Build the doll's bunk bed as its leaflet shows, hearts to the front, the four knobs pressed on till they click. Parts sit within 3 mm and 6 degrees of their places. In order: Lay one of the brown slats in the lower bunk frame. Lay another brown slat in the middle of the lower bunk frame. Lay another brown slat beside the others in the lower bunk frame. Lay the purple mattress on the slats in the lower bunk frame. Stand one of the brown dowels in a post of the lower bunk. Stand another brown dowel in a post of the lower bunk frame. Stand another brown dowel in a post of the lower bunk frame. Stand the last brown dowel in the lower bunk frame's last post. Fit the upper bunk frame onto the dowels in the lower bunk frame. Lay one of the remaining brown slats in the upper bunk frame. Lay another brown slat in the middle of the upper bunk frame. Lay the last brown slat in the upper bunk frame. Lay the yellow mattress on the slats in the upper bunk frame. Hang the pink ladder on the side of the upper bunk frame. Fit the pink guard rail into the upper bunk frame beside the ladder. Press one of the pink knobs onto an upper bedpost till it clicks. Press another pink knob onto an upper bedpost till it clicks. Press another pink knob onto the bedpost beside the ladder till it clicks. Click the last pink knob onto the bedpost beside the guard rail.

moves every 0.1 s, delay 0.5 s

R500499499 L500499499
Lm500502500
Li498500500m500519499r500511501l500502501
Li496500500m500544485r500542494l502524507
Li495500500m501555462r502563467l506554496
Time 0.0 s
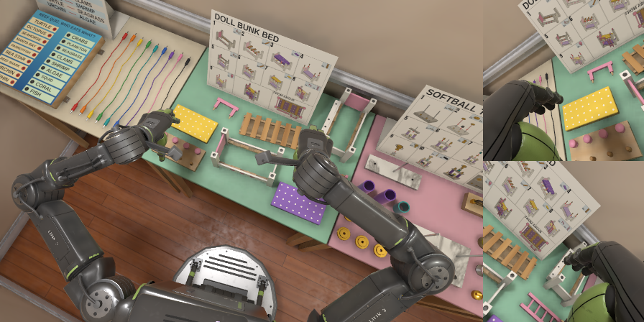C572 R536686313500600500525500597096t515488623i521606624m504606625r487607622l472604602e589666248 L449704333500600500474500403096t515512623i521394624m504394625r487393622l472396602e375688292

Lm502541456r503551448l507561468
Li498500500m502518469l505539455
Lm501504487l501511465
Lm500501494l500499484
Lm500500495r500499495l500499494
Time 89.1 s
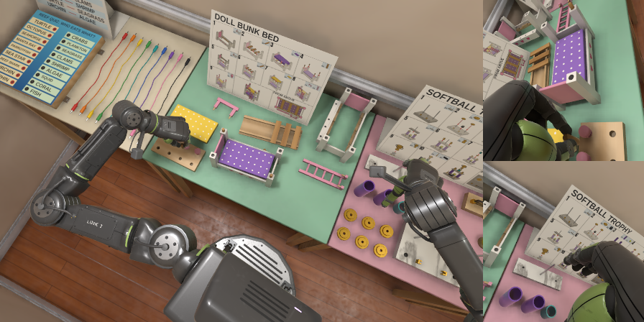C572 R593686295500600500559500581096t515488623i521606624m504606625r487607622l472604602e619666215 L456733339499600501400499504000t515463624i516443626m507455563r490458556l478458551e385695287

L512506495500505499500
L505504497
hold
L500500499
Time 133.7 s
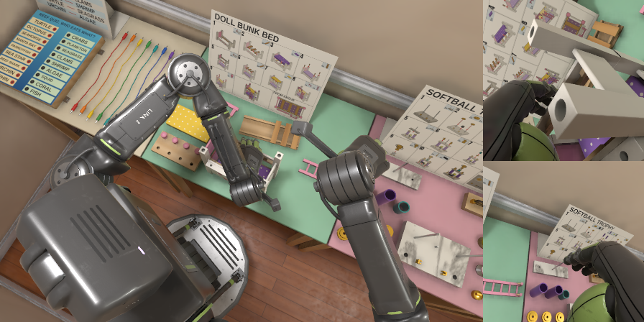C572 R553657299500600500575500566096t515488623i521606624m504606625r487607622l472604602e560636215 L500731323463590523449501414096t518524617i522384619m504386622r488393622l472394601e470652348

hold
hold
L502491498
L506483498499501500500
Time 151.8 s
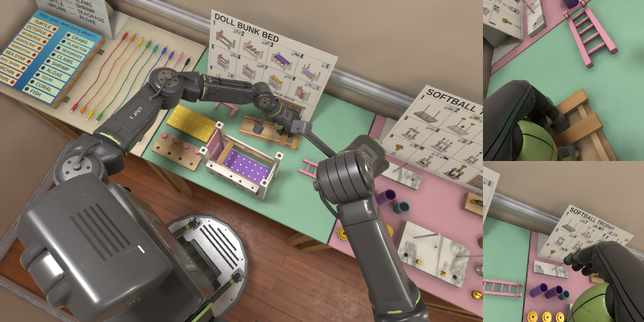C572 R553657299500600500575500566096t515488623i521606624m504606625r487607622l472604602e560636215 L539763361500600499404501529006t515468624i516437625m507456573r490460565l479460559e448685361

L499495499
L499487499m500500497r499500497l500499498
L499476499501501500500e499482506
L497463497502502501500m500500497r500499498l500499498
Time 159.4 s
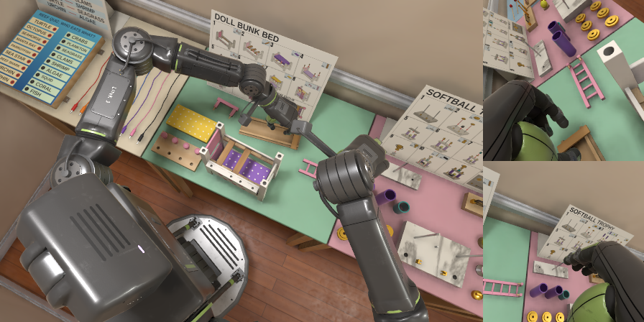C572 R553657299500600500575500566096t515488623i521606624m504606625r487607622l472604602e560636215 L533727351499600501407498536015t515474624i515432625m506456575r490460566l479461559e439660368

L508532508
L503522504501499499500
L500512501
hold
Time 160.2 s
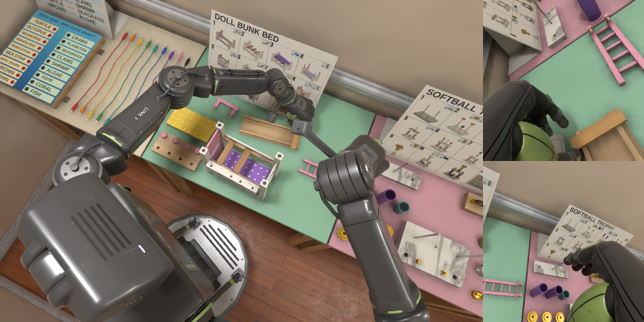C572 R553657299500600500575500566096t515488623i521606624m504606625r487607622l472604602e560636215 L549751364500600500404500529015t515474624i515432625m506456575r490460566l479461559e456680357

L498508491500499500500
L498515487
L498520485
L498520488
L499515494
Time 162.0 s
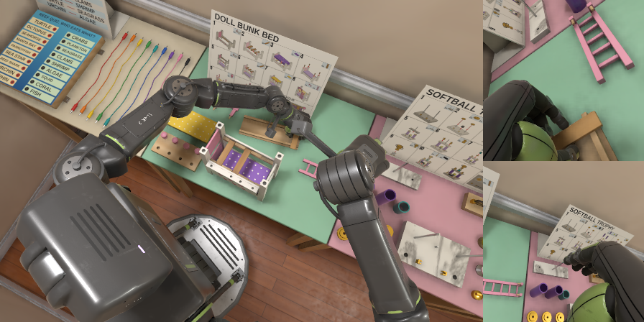C572 R553657299500600500575500566096t515488623i521606624m504606625r487607622l472604602e560636215 L548763358500600500404500528009t515470624i515435625m506456575r490460566l479461559e457686355

Lm500500497r500500497l500500497
Lt501489497i501510497m500500497r500500497
Lm500500497r500500497l501499498
Lm500500497r500500497l501499498
Lm500500497r500500497l500499498
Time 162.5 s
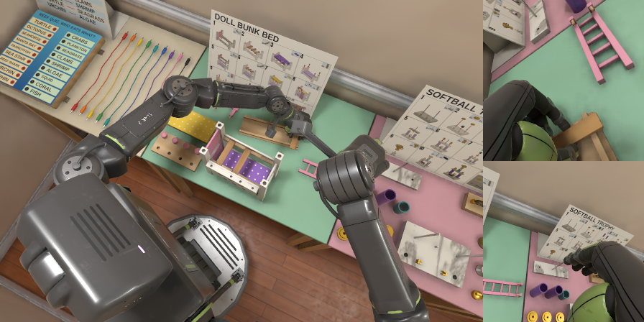C572 R553657299500600500575500566096t515488623i521606624m504606625r487607622l472604602e560636215 L548763358500600500404500528007t515469624i516438625m507456573r490460565l479461558e457686355

hold
L499492499m500500497r500499497l500500498
L498482499499500499500
L497468497499501498500m500500497l500499498e492478512
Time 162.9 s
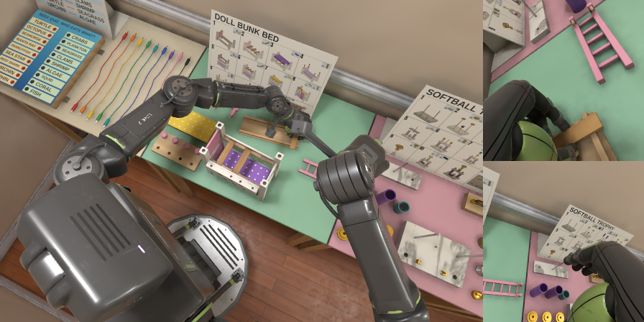C572 R553657299500600500575500566096t515488623i521606624m504606625r487607622l472604602e560636215 L548763358500600500404500528006t515468624i515438625m507456569r490460561l479460555e457686355

L495457492500502497500
L492450490500503496500m500499498r500499499
L491447488499503495500
L490447487499503495500e480472512
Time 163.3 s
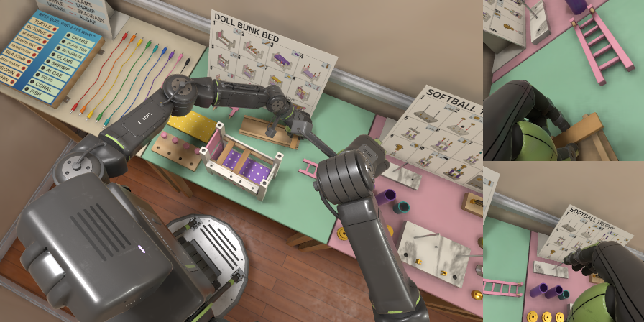C572 R553657299500600500575500566096t515488623i521606624m504606625r487607622l472604602e560636215 L548759358501600500404501528006t515468624i515438625m507456565r490459558l479459553e456684357

L488448485500504495500r499499499l500500499e480470510
L485450482500504495500e479473508
L482451480499504494500e477474507
L477457476499504494500e472480507
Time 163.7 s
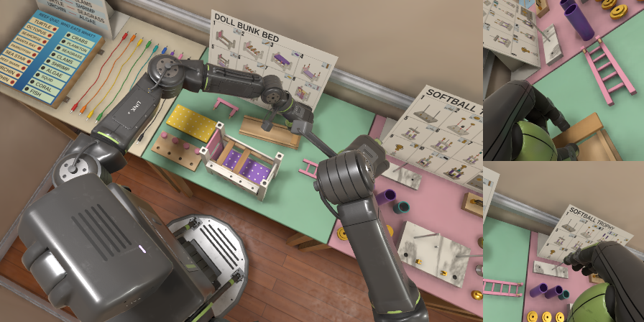C572 R553657299500600500575500566096t515488623i521606624m504606625r487607622l472604602e560636215 L546739354507600499405507532007t515468624i515438625m507455563r490458556l478458551e448670364

L474457473500504494500e471481506
L469468470500505495500e471483504
L466476467500505494500e470483502
L464488465500504494500
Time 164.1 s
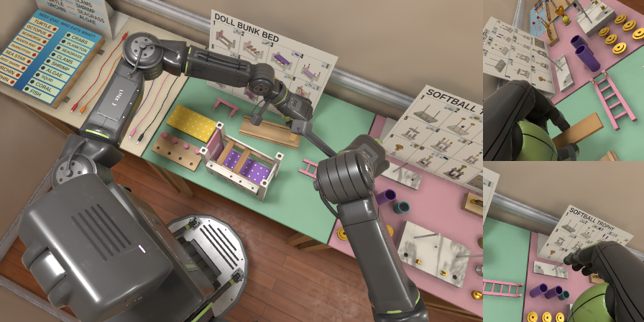C572 R553658299500600500575500566096t515488623i521606624m504606625r487607622l472604602e560637215 L540717347515599498408515537007t515468624i515438625m507455563r490458556l478458551e438657368

L465498466500503495500
L470511471500503496500
L476523476500503497500
L483534483500503497500
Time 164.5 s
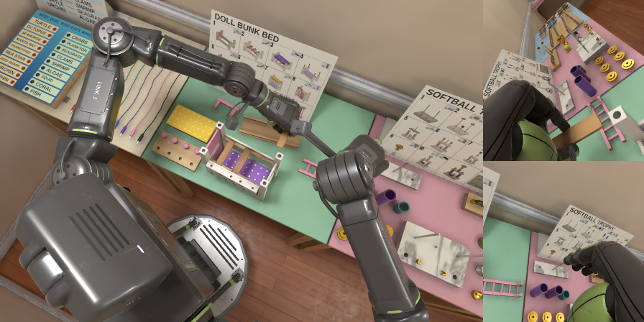C572 R553658299500600500575500566096t515488623i521606624m504606625r487607622l472604602e560636215 L527702334525597498413523543007t515468624i515438625m507455563r490458556l478458551e424649370

L489540489500503496500
L493536494
L497526497
L499513499500500499500
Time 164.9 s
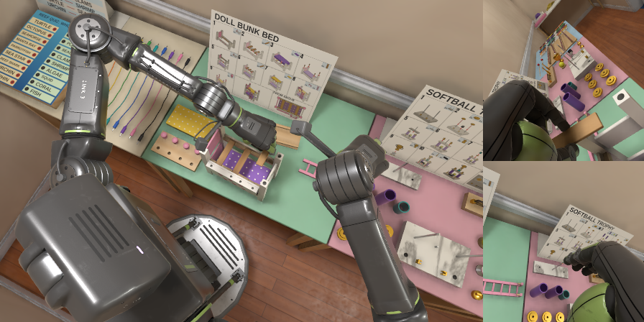C572 R553657299500600500575500566096t515488623i521606624m504606625r487607622l472604602e560636215 L514707321531595497417529547007t515468624i515438625m507455563r490458556l478458551e415651371

L500504499
hold
hold
hold
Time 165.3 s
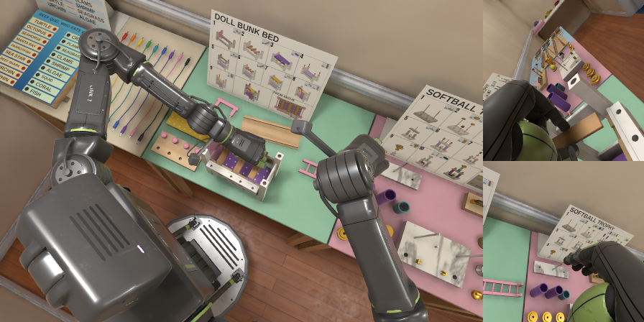C572 R553657299500600500575500566096t515488623i521606624m504606625r487607622l472604602e560636215 L511722319535594496419532549007t515468624i515438625m507455563r490458556l478458551e414664372

L500500498499500498500
L501501497498500496500
L501503498498500497500
L500504499
L499504499500500499500
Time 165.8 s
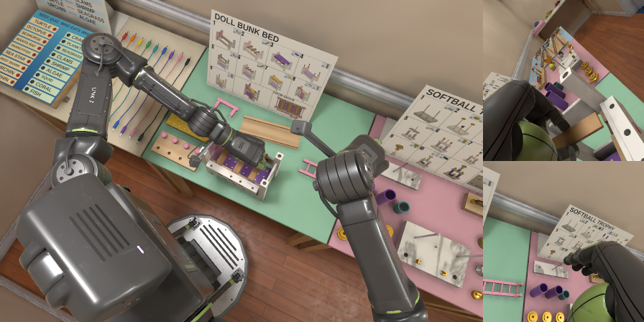C572 R553657299500600500575500566096t515488623i521606624m504606625r487607622l472604602e560636215 L511723319535593496419533549007t515468624i515438625m507455563r490458556l478458551e413665372

L499505499
L499504498
L498503497
L498504497498500502500
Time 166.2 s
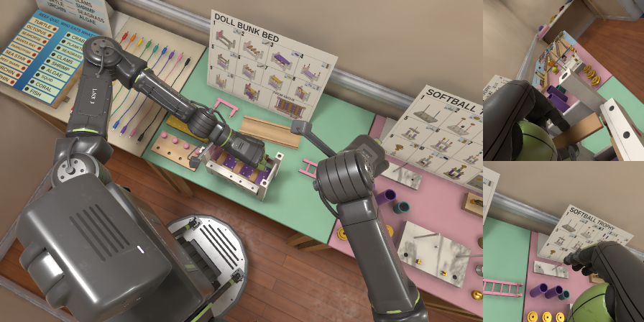C572 R553657299500600500575500566096t515488623i521606624m504606625r487607622l472604602e560636215 L512724318539592493421537548007t515468624i515438625m507455563r490458556l478458551e412669372

L500505499495500503500
L500505500494500503500t502490498r500499500
L500505500495501503500
L500504500495501503500
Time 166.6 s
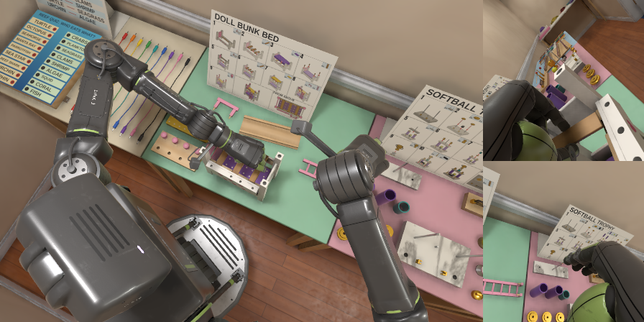C572 R553657299500600500575500566096t515488623i521606624m504606625r487607622l472604602e560636215 L512726318539592493421537548007t515468624i515438625m507455563r490458556l478458551e412671372

L500503501495500502500
L498501501
L497499501500499502500
L498500500502500504500
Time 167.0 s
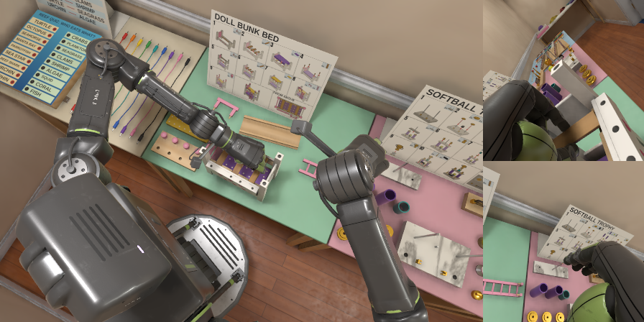C572 R553657299500600500575500566096t515488623i521606624m504606625r487607622l472604602e560636215 L512729318535593487419537546007t515468624i515438625m507455563r490457556l478458551e414668372

L499500499503500504500
hold
L499500499501500501500
hold
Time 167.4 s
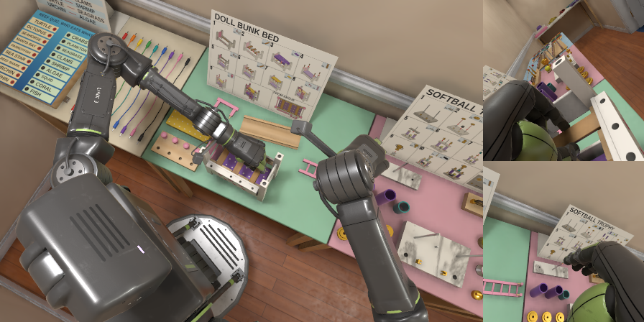C572 R553657299500600500575500566096t515488623i521606624m504606625r487607622l472604602e560636215 L511730318533593482419538544007t516468624i515438625m507455563r490457556l478458551e416665372

hold
Lt501495498i501507498
Lt500499500i500501500
Lt500502500i500498500
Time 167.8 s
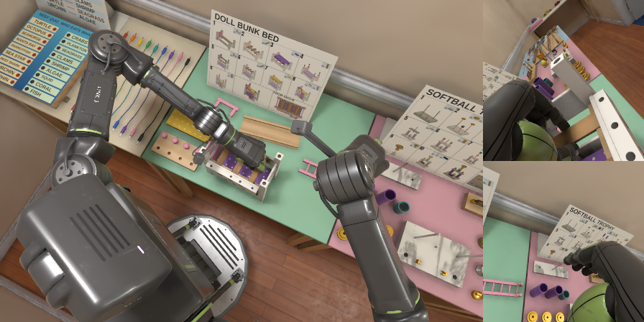C572 R553657299500600500575500566096t515488623i521606624m504606625r487607622l472604602e560636215 L511730318529594484417533545006t516467624i515437625m507455563r490457556l478458551e418663372

Lt500504500i500497500
Lt500504500i500497500
hold
L500498499t500502500i500499500m500501502r500501502l500501501
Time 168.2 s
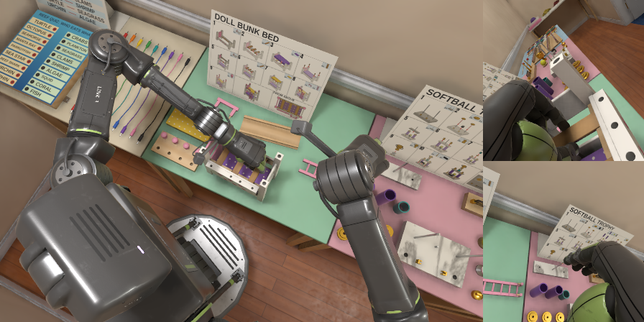C572 R553657299500600500575500566096t515488623i521606624m504606625r487607622l472604602e560636215 L511730318528595485417532545007t516468624i515437625m507455563r490457556l478458551e418663372

Lt500502500m500501506r500502504l500501504
Lr500503505l501502506
Lr500501506l501500504
Lm499502504l501500502
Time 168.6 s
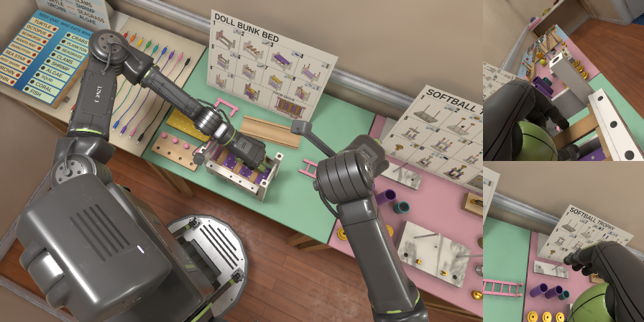C572 R553657299500600500575500566096t515488623i521606624m504606625r487607622l472604602e560636215 L511731318528595485417532545012t515471624i515433626m507455563r490457556l478458551e418663372

Lm499501504r500499503l500500502
Lr500500502
L498496500m500500502r500500502l500500502
L496489501m500499502
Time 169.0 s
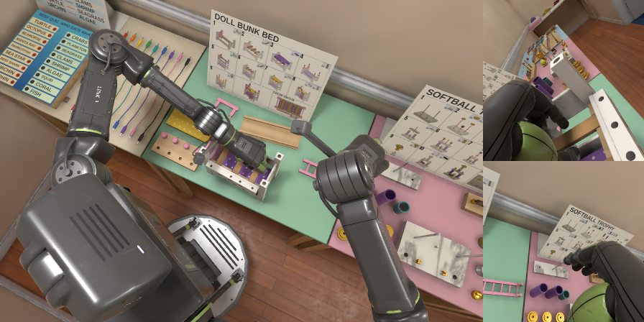C572 R553657299500600500575500566096t515488623i521606624m504606625r487607622l472604602e560636215 L511730318528595485417532545014t515473624i515432626m507456568r490460560l478460555e418663372

L495484500500501500500r500501501l501500501
L494483501501503500500
L495484500501505500500
L495484501502504500500l500501501e524436483
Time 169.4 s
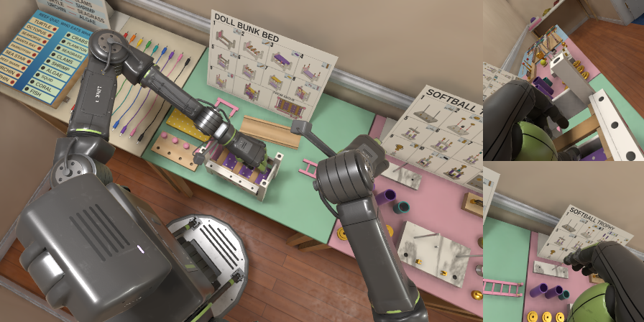C572 R553657299500600500575500566096t515488623i521606624m504606625r487607622l472604602e560636215 L511730318528595485417532545014t515473624i515432626m506457572r490459564l478460558e418662372

L495483505503503500500m500500501e513452484
L494484503502504500500e501473490
L492488502501505501500e494488496
L491491504501504501500e490495499
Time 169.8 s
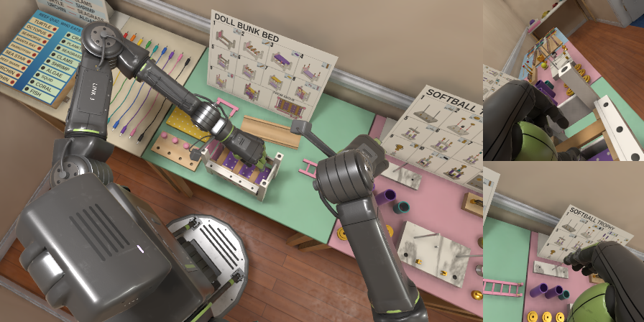C572 R553657299500600500575500566096t515488623i521606624m504606625r487607622l472604602e560636215 L509724319528595484418532548014t515473624i515432626m506457574r490460566l479460559e420646370

L491492505501504501500e489498500
L491492504502504501500e489499500
L492492503502504500500e489499500
L492492503502504500500e490498499
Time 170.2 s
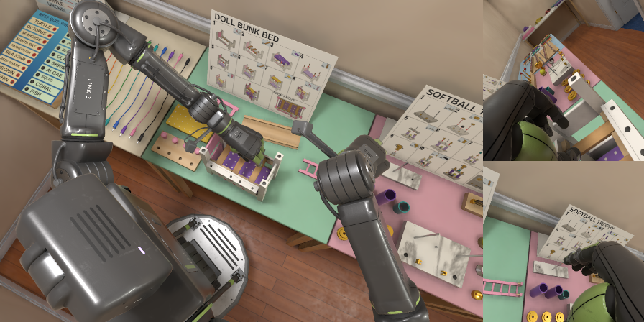C572 R553657299500600500575500566096t515488623i521606624m504606625r487607622l472604602e560636215 L507717320528595485422531554014t515473624i515432626m506457574r490460566l478461560e421632365

L492492504501504501500e490498499
L491491504501504501500t500503501i500498500e489499499
L482488509503509500500t500515501i500486500e478502500
L468483517505515501500t500526500i500474500e465504499
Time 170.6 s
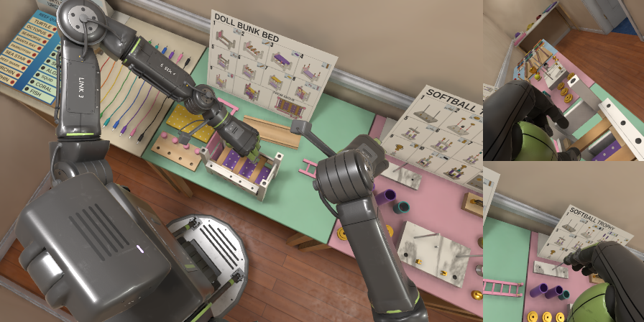C572 R553657299500600500575500566096t515488623i521606624m504606625r487607622l472604602e560636215 L503714323526596486425529560014t515473624i515432626m506457574r490460566l478461560e415632366

L459483523507519502500t500528500i500472500e458512499
L456486524507522502500e461522500
L456490525506523502500t500513498i500490498e467526500
L457495527506523503500t500506499e474526500
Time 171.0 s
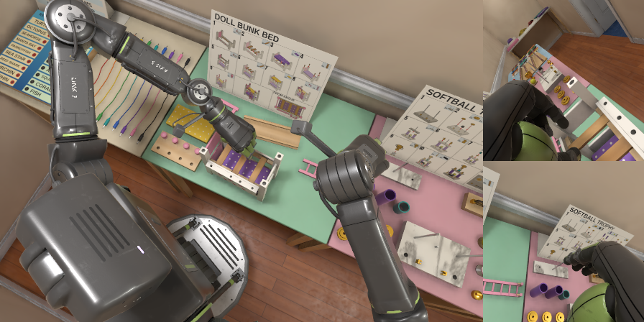C572 R553657299500600500575500566096t515488623i521606624m504606625r487607622l472604602e560636215 L499711325524596486429527565016t515475625i515431626m506457574r490460566l478461560e408632365

L459503528507524503500i500497499e483525501
L462511529506524504500e492524503
L468521529505524504500e501521505
L474530528505524504500e511516507
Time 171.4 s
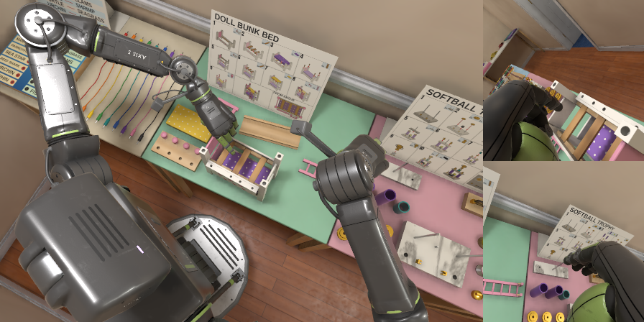C572 R553657299500600500575500566096t515488623i521606624m504606625r487607622l472604602e560636215 L481705335520598490451519585062t515505625i515400626m506457575r490460566l478461560e391640365

L481536526505523504500e517513508
L488541523504522503500
L494545520503522503500
L498546518503520503500
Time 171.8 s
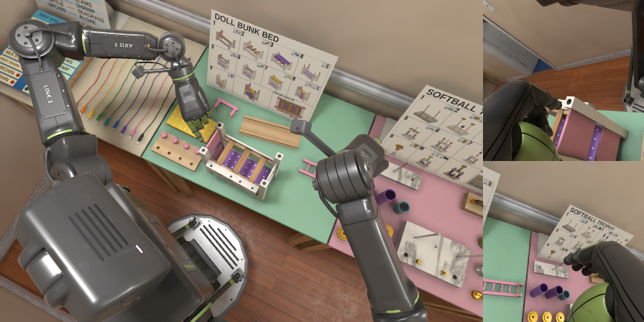C572 R553657299500600500575500566096t515488623i521606624m504606625r487607622l472604602e560636215 L464708349513599493483509598067t515510624i515399625m506457575r490460566l478461560e386651366

L501544516503518503500
L503541514503515503500
L503532511502511502500
L502522507502508501500
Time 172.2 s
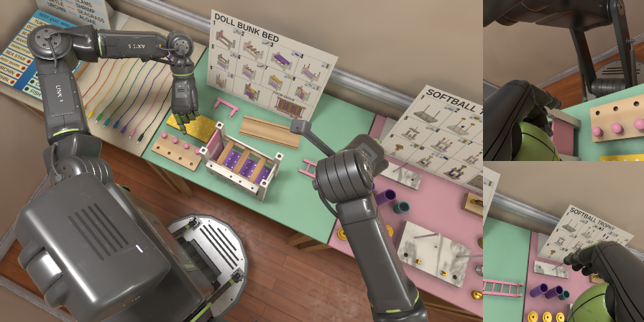C572 R553657299500600500575500566096t515488623i521606624m504606625r487607622l472604602e560636215 L456725361506600496517503599067t515510624i515399625m506457575r490460566l478461560e395656369

L501511503
hold
L500499499
L500499499500500500500
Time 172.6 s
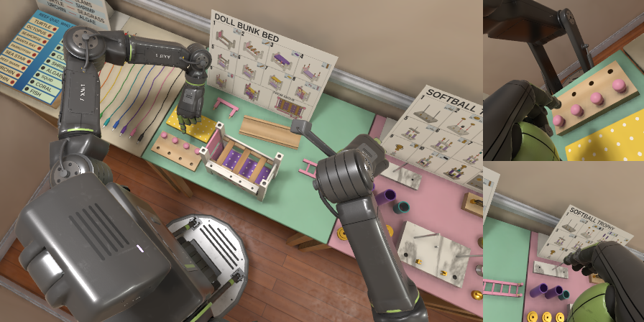C572 R553657299500600500575500566096t515488623i521606624m504606625r487607622l472604602e560636215 L457744368501600499541501591067t515510624i515399625m506457575r490460566l478461560e409662372

hold
hold
L498504500
L495511502
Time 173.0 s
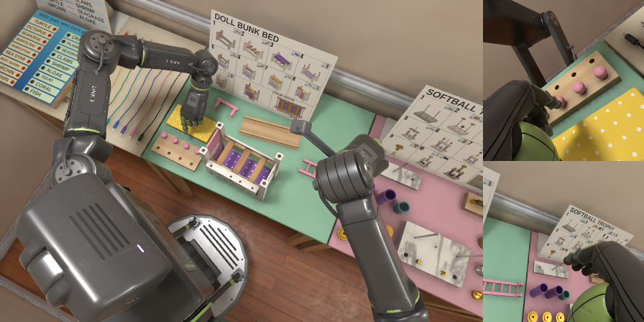C572 R553657299500600500575500566096t515488623i521606624m504606625r487607622l472604602e560636215 L457749370500600500545500589067t515510624i515399625m506457575r490460566l478461560e411663372

L492520505e502516500
L491527507
L492526505501501500500
L496520502501501500500
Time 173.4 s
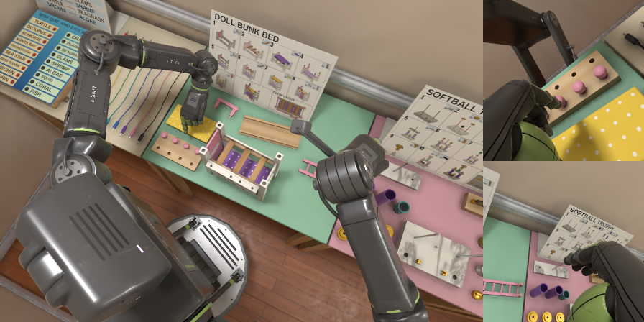C572 R553657299500600500575500566096t515488623i521606624m504606625r487607622l472604602e560636215 L457749370500600500545500589067t515510624i515399625m506457575r490460566l478461560e412663372

L499511500
hold
hold
Lt500493500i500504500
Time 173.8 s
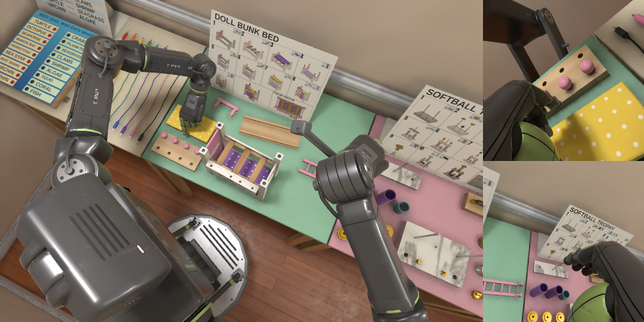C572 R553657299500600500575500566096t515488623i521606624m504606625r487607622l472604602e560636215 L454759373500600500545501589067t515510624i515399625m506457575r490460566l478461560e413670372

Li500504500
Lt500494500
Lt500496502m500500499
Lt500491502i500505501m500500497r500499498l501500498
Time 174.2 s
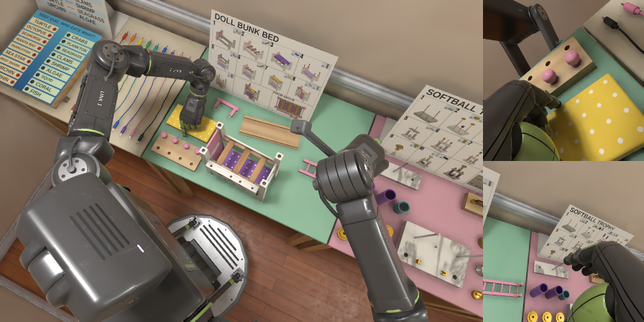C572 R553657299500600500575500566096t515488623i521606624m504606625r487607622l472604602e560636215 L454764373500600500546500589067t515510624i515399625m506457575r490460566l478461560e414672372

Lt500484503i500509502r500500497
Lm500500497r500500497l501499497
Lm500500497r500500497
Li500509502m500500497r500500497l501500497
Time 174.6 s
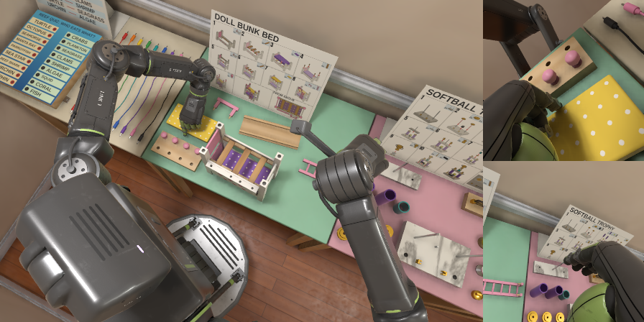C572 R553657299500600500575500566096t515488623i521606624m504606625r487607622l472604602e560636215 L454763373500600500546500589062t515507624i515403626m506457574r490460566l478461560e414671372

Lt500487502i500510502m500500497r500500497l500500498
hold
L499497498m500500497r500499497l500500498
L500489498
